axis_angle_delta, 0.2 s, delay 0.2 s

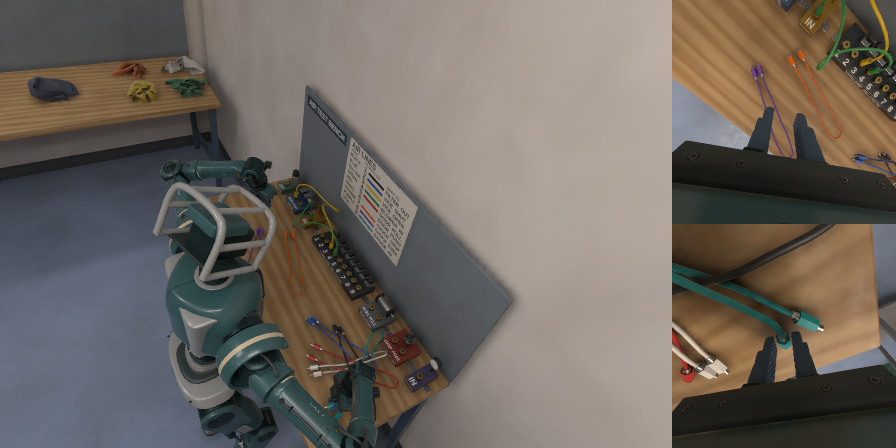R 271 -305 25, -28 11 -95, -34 -94 0, 21. L 333 382 284, 25 14 -96, 46 -89 0, 27. Base. Camera -125 -667 1344, 43 56 -70, 86 -50 13

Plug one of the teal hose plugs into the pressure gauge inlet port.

right position: -0.1 0.0 -0.3; gripper: 0.0
left position: 0.0 0.0 0.0
base: 0.0 0.0 0.0
